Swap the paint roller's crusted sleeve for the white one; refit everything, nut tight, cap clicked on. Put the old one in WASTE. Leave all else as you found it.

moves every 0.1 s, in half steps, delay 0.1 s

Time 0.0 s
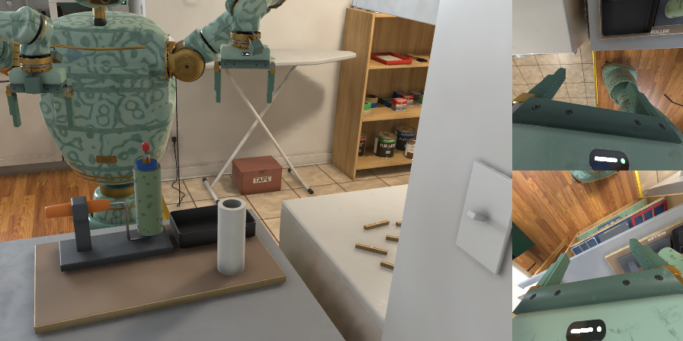C523 R379596528500600500600500509110e309543544 L494582545500600500401500490110e508524616

hold
B501502502
B504508509
L502500501 B508516518
R506500500 B512523526
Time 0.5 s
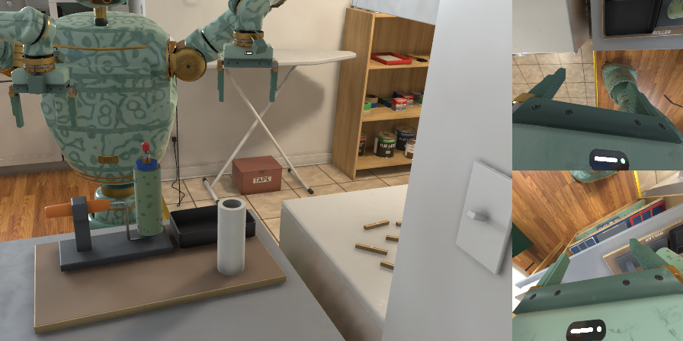C523 R383596527501600500599499511110e311543542 L497582546501600500401501488110e510524617

B515530533
L502500499 B518535539
B520540544
B521544548
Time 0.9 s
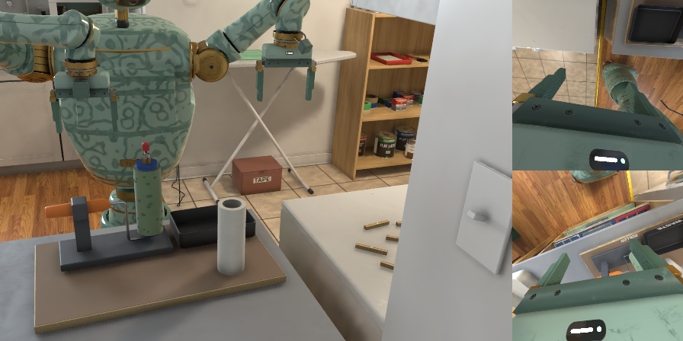C523 R410596522500600500598500522110e335543530 L522582553500600500403500477110e525524624

B522546551
B522546551
B522545550
B521543548
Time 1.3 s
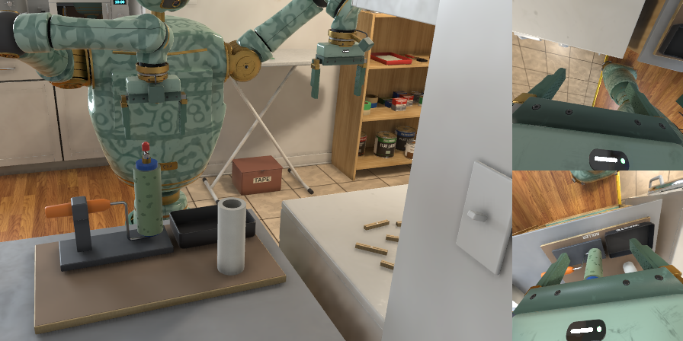C523 R449596520500600500593500537110e373543516 L555582568500600500407500462110e546524638

B519540545
B517535539
B515530532
B512523524
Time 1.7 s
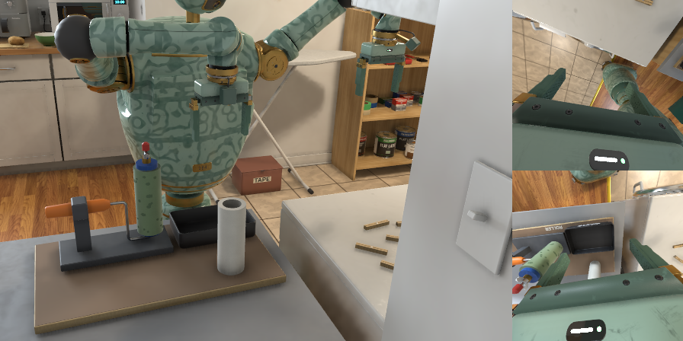C523 R486597523499600500587501549110e410543509 L585585585498600500413499450110e564525654

B507512517
B503501512
hold
hold
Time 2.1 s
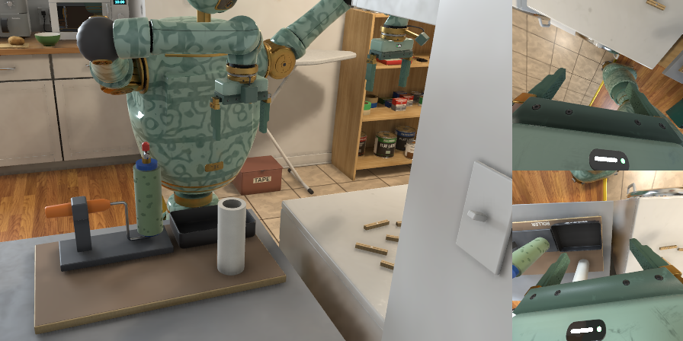C523 R493596525500600500585500553110e423543507 L589583591500600500415500447110e569524660

hold
hold
hold
hold
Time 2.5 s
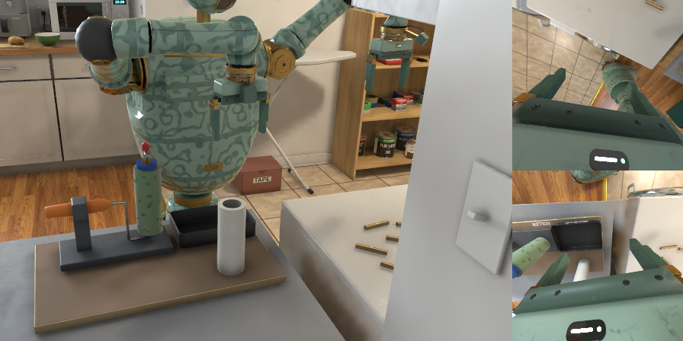C523 R492596525500600500585500552110e422543507 L588582590500600500415500447110e569524660

hold
hold
hold
R488496493500506500460
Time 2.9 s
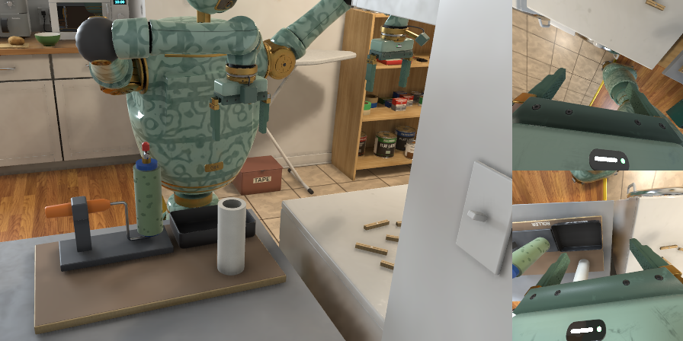C523 R492596525500600500585500552110e423543507 L588582590500600500415500447110e569524660

R474492482500514500460
R459488470500524500460
R446486461500530500471
R440484454500534500500
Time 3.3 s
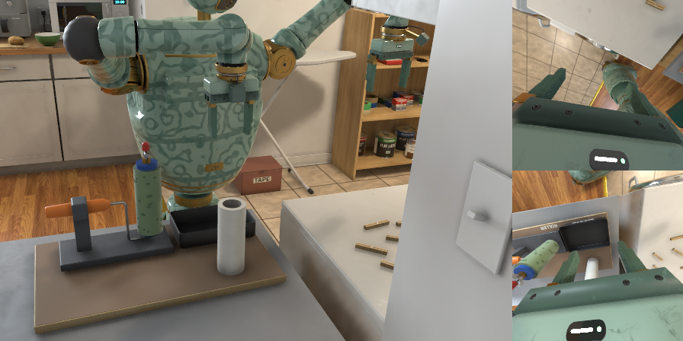C523 R485594520500600500592500540055e417543507 L588582590500600500415500447110e569524660

R437484453500536500500
R435482453498536501500
R435484453499536502500
R435482453501536502500
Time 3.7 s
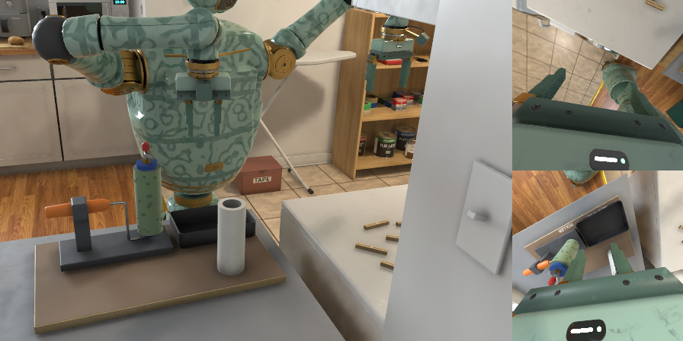C523 R471591509501600500599499514045e401543507 L588582590500600500415500447110e569524660

R435482453500536500500
R435482453498536501500
R435484453499536502500
R438484455501536502500
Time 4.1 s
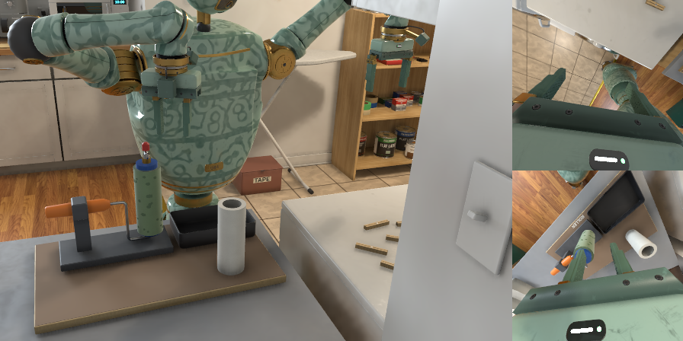C523 R457587499501600500599499486045e388544509 L588582590500600500415500447110e569524660

R443484458500532500500
R456488467498524501500
R471492477499516502500
R487494489499508502500
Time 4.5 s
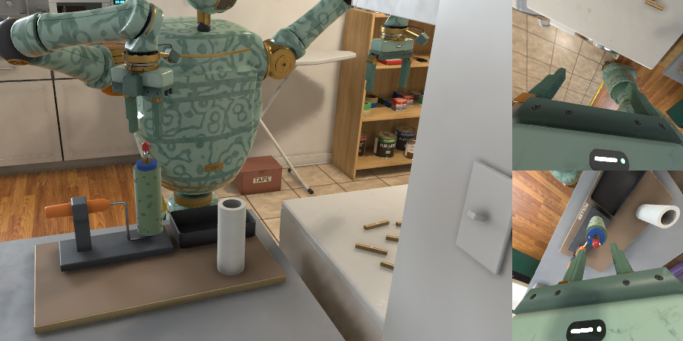C523 R445585491501600500594499465045e379545512 L588582590500600500415500447110e569524660

hold
R498500501500500500500
hold
hold
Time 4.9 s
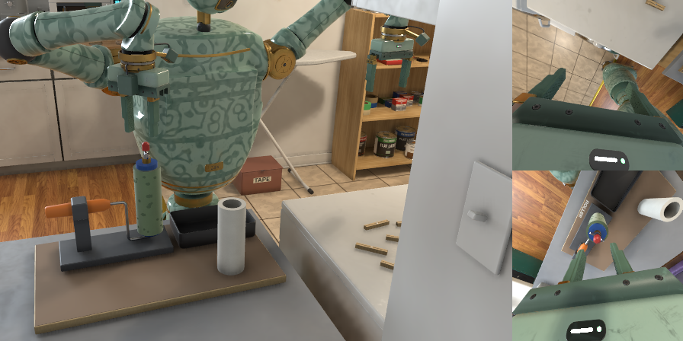C523 R444584490500600500593500462045e378545513 L588582590500600500415500447110e569524660

R501498502
hold
hold
hold
R505514509
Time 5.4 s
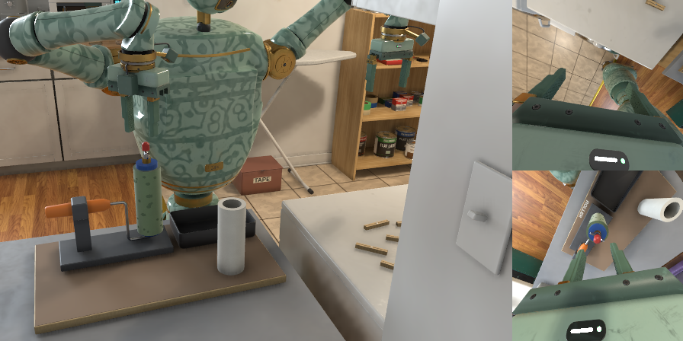C523 R444584490500600500593500463045e378545513 L588582590500600500415500447110e569524660

R509530516
R508538512
R504538505
R501524502
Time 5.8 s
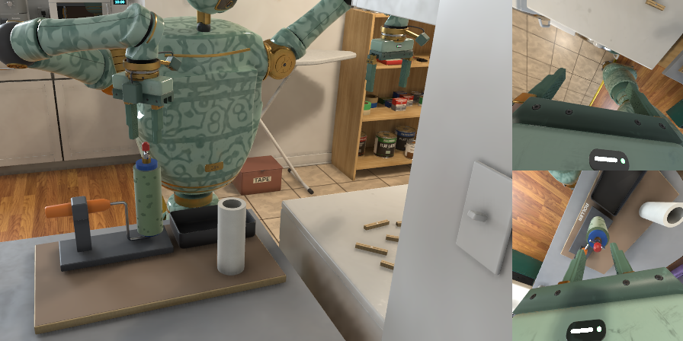C523 R446590492500600500593500462045e378548512 L588582590500600500415500447110e569524660

R498506501
hold
hold
R500500500500500500460
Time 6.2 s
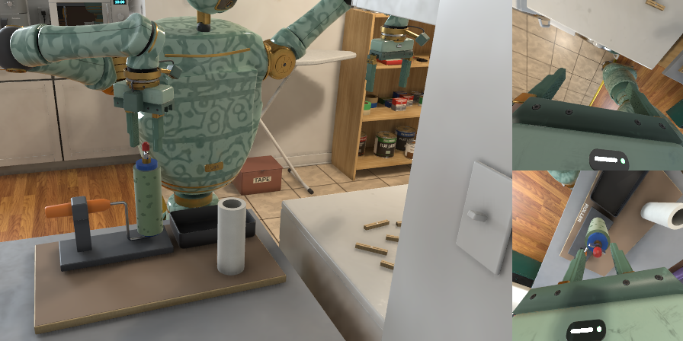C523 R446593492500600500593500462045e378549511 L588582590500600500415500447110e569524660

R500500500500500500460
R500498500500500500460
R501498502500500500486
hold
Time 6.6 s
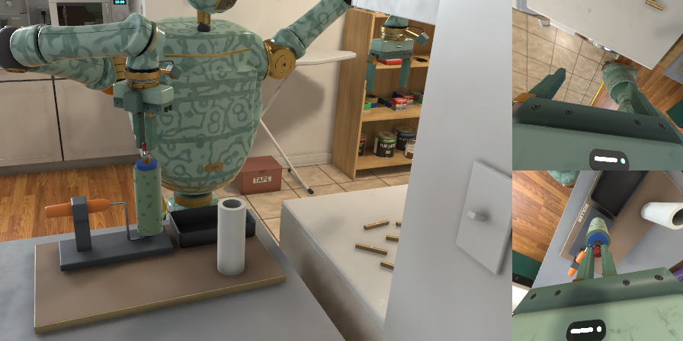C523 R446593492500600500593500462014e378549511 L588582590500600500415500447110e569524660

hold
R500472500
R500448500
R501456502
hold
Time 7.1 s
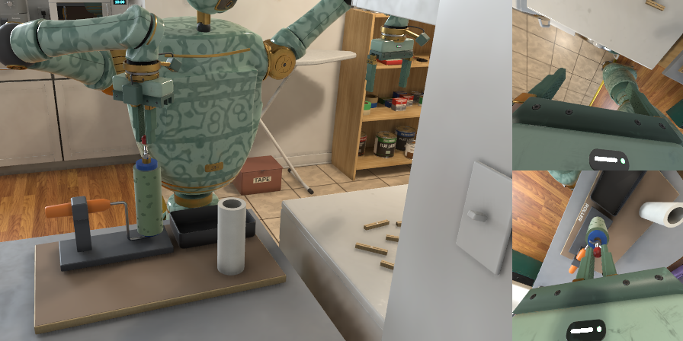C523 R446587492500600500593500462014e379547512 L588582590500600500415500447110e569524660

hold
hold
R491488490500506500500
R481474476500514500500
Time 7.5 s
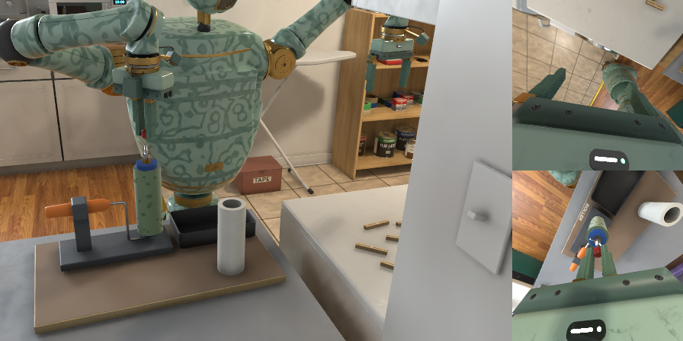C523 R446586492500600500593500462014e379546512 L588582590500600500415500447110e569524660

R473468462498524501500
R466468451498532501500
R463480448500536500500
R463500448500536500500
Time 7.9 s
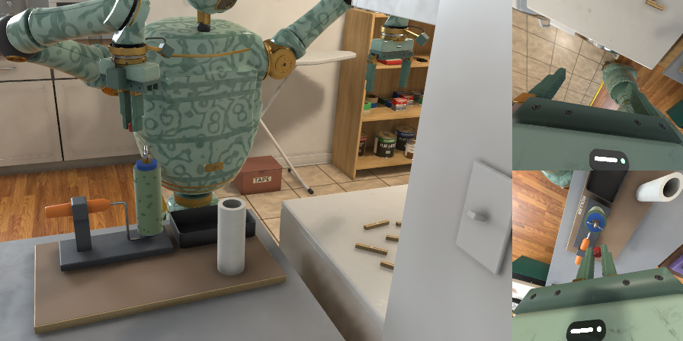C523 R440580484500600500585500447014e378544514 L588582590500600500415500447110e569524660

R465524449498536501500
R468546453498538501500
R469568457498538501500
R472582458498536501500
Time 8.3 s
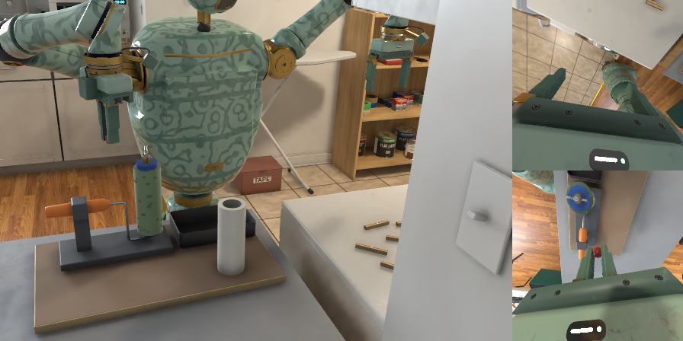C523 R433585473500600501566500425014e376547513 L588582590500600500415500447110e569524660

R472588460500536500500
R473588462499536498500
R472590460498536499500
R472590460498538499500
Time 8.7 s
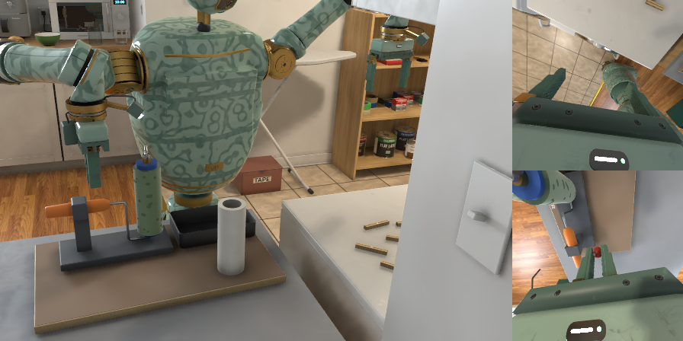C523 R426604464500600501542501409014e373557511 L588582590500600500415500447110e569524660

R473590462498538501500
R473590462498536501500
R474590459498536499500
R474588459499536498500
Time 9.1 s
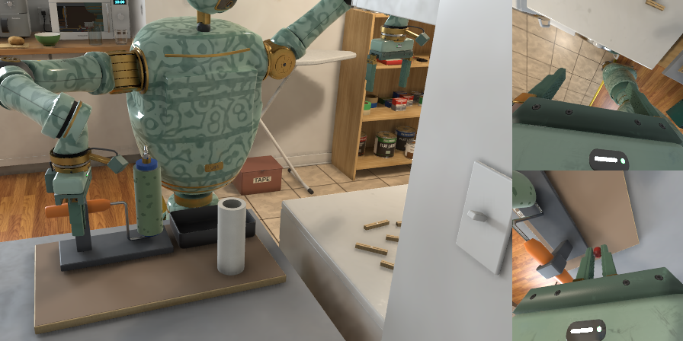C523 R420624455500600500514500401014e374566509 L588582590500600500415500447110e569524660

R476586465499532498500
R482584472498526501500
R491568484498514501500
R499548496
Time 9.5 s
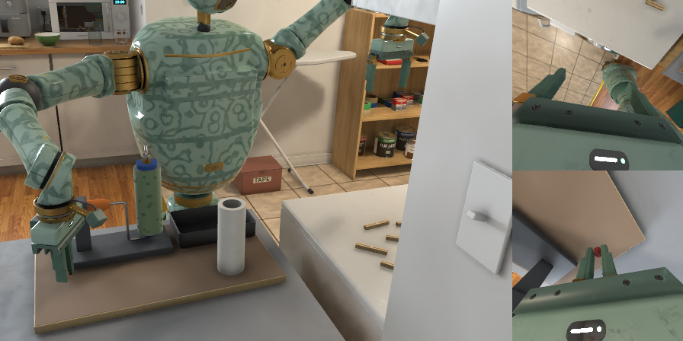C523 R414644447500600501490501401014e378575506 L588582590500600500415500447110e569524660

R501524502
hold
R501506502500500500500
hold
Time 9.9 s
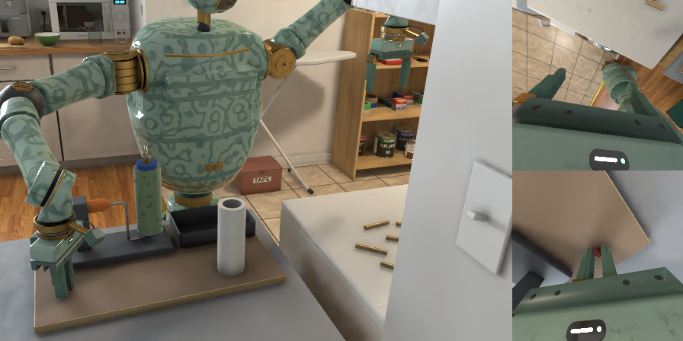C523 R414650446500600499488499401014e379577506 L588582590500600500415500447110e569524660

hold
R501506502502500499521
hold
hold
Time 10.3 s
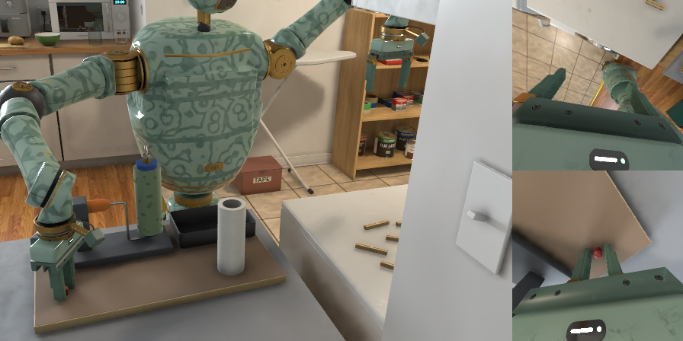C523 R414650446500600500487500401035e379578506 L588583590500600500415500447110e569524660

hold
R500498500
R501484502
R503464503
R507440511498506501500
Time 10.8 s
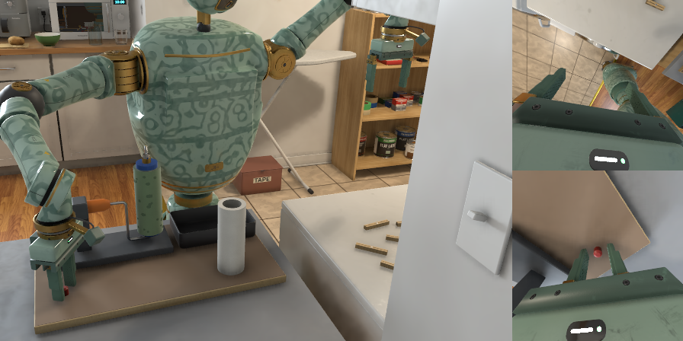C523 R414648446500600500487500401035e379577506 L588582590500600500415500447110e569524660

R514422521498512501500e482462509
R521414532500518500500e482458511
R525412537502522499500
R525410539502524499500
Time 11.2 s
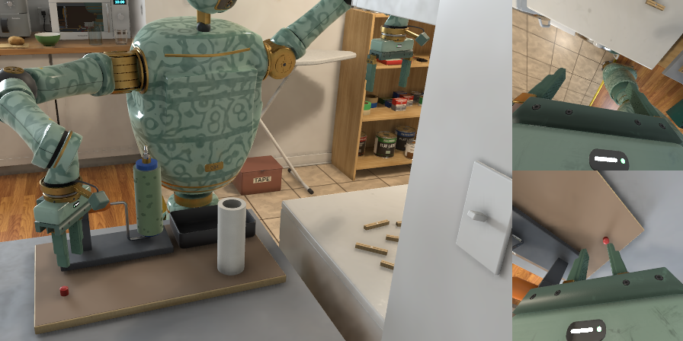C523 R418631451500600499477499403035e375570508 L588582590500600500415500447110e569524660

R526410541502526499500
R526410541500524500500
R526410543501524502500
R528410540502524501500
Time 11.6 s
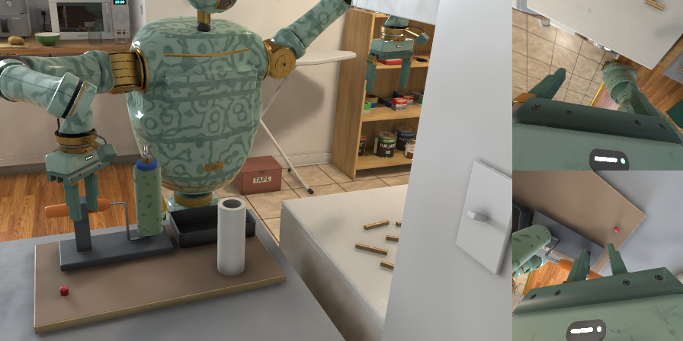C523 R424612460500600499459499409035e372563510 L588582590500600500415500447110e570524660

R528410542502524499500
R532414547500526500500
R535424553500528500500
R542442563502528499500
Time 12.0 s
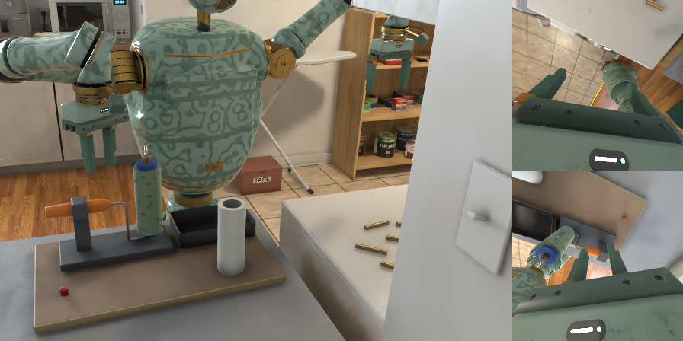C523 R430593470500600499442499419035e374555511 L588582590500600500415500447110e570524660

R549462574502528499500
R552486575502528499500
R547504572502524499500
R536512556502518499500
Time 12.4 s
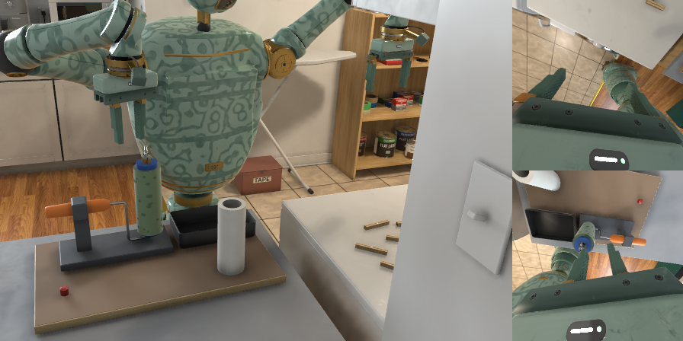C523 R441586485500600499426500433035e377552511 L588582590500600500415500447110e570524660

R525514537502512499500
R511508518
R504502505
R501500502
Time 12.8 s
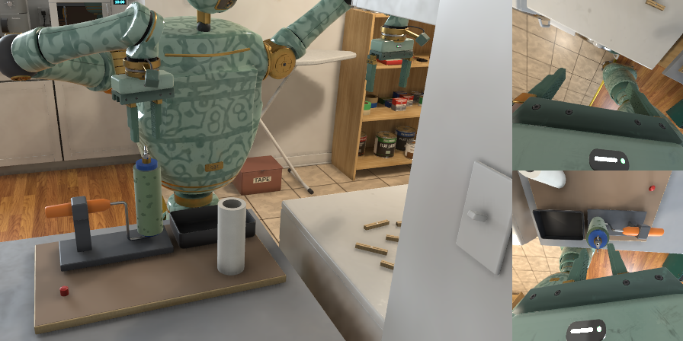C523 R446588492500600500421500439035e379553509 L588582590500600500415500447110e570524660

hold
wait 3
R498518501
R498534501
R498540499
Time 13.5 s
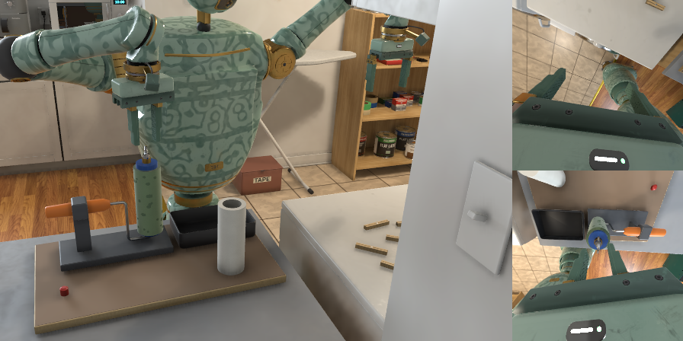C523 R446591492500600500421500439035e379554509 L588582590500600500415500447110e570524660

R498536499
R498520501
hold
hold
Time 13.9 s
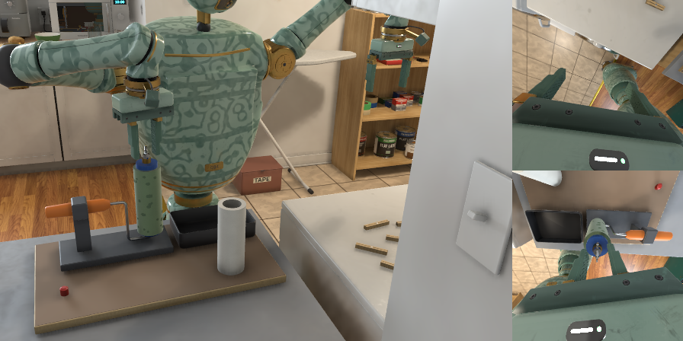C523 R445597492500600500421500439035e378558509 L588582590500600500415500447110e570524660

R501500502500500500465
hold
hold
hold
hold
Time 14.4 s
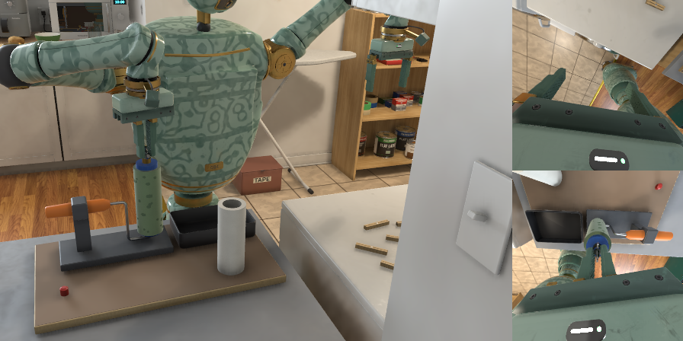C523 R446597492500600500421500439012e378558509 L588582590500600500415500447110e570524660

hold
R498498501500454500500
R498498501500408500500
R498498501500392500500
R500498500500388500500
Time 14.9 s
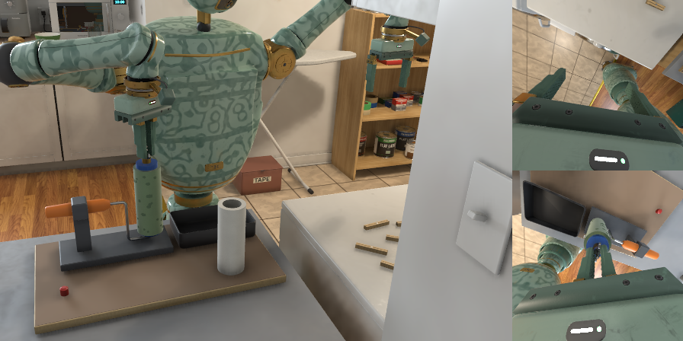C523 R445597492500600500455500411012e377557509 L588582590500600500415500447110e570524660

R500498500500390500500
R498498501500398500528
R498498501500438500500
R500500500500480500500
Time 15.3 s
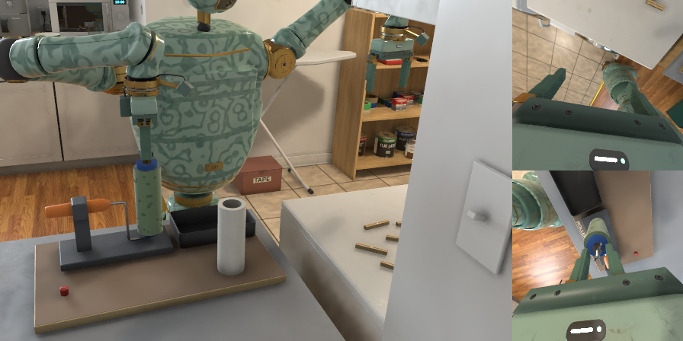C523 R445597492500600500530500405040e377555510 L588582590500600500415500447110e570524660

R500500500
R501498504500500500500
R509498518e504492501
R515500533
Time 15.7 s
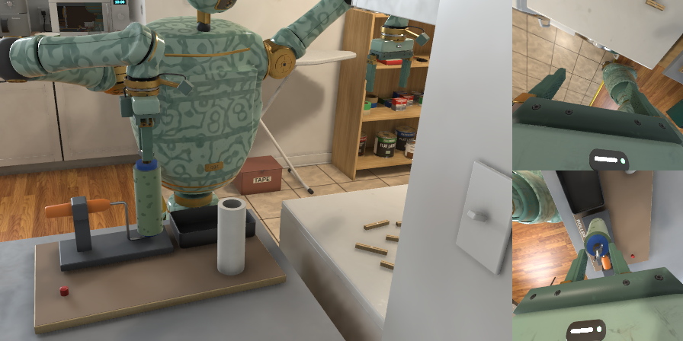C523 R446597492500600500534500406040e377554510 L588582590500600500415500447110e570524660

R514498536
R505498534
R491500529
R479500522
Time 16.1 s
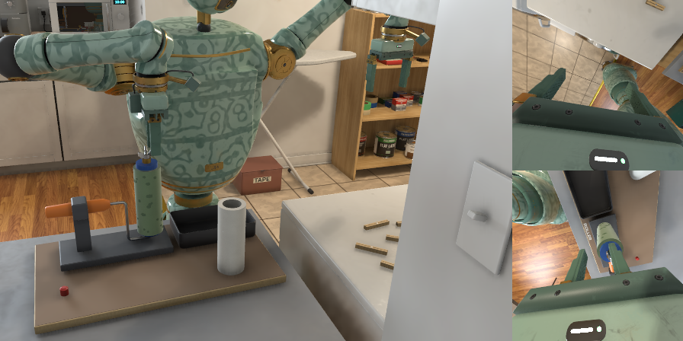C523 R448597500500600500534500406040e378553510 L588582590500600500415500447110e569524660

R470498512
R465498501
R466498491
R470498481
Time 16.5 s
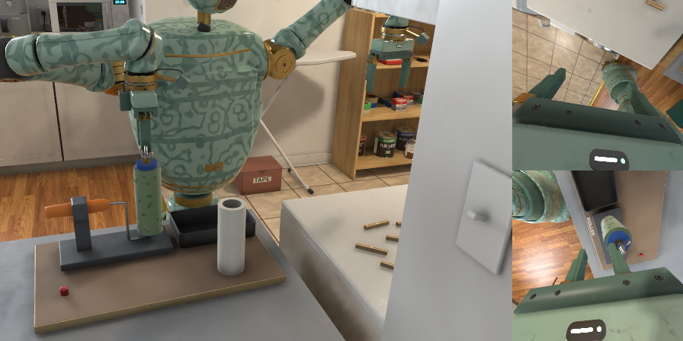C523 R442597501500600500534500406040e373555512 L588582590500600500415500447110e569524660

R481500474
R494500471
R507498473
R519498478
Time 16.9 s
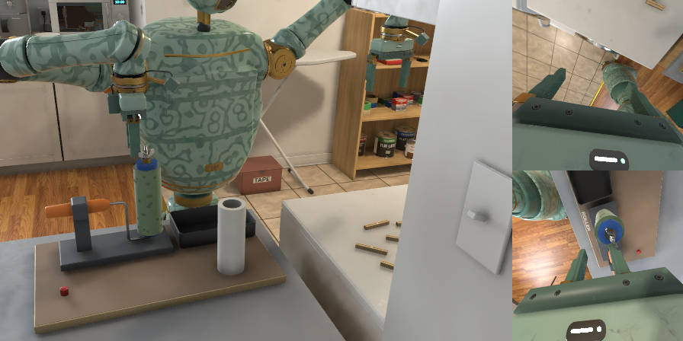C523 R439597496500600500534500406040e370556513 L588582590500600500415500447110e569524660

R528500490
R534500501
R534500511
R531498521
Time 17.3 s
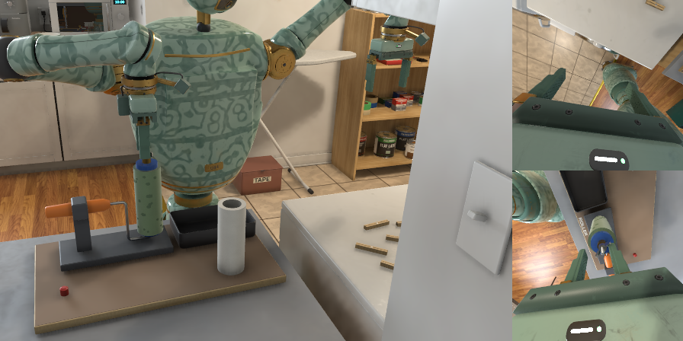C523 R445597494500600500534500406040e375554511 L588582590500600500415500447110e569524660

R518498528
R506498529
R491498527
R479498522
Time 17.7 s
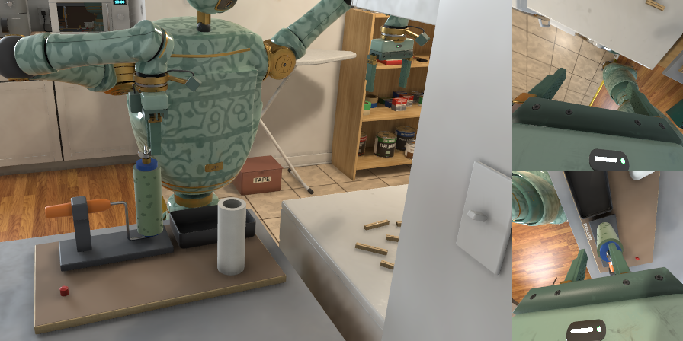C523 R448597499500600500534500406040e379554509 L588582590500600500415500447110e569524660

R470500512
R465500501
R466498491
R470498481
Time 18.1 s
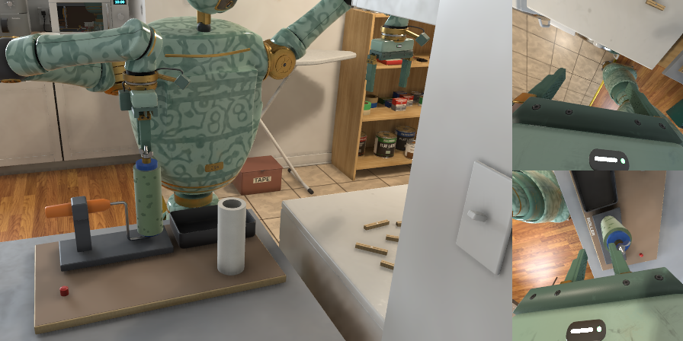C523 R442597501500600500534500406040e373555512 L588582590500600500415500447110e569524660

R481500474
R492500471
R507498473
R519498480
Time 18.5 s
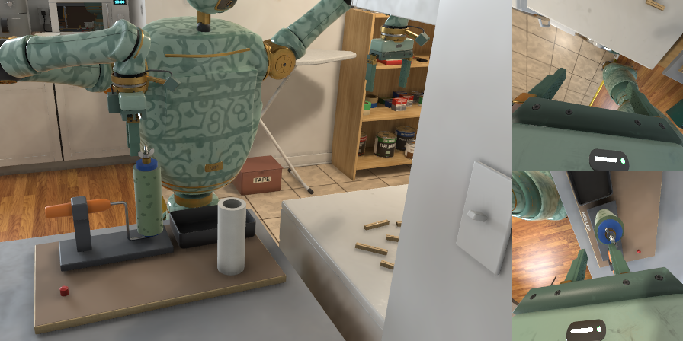C523 R439597496500600500534500406040e370556513 L588582590500600500415500447110e569524660

R528500490
R533500499
R534498511
R531498521
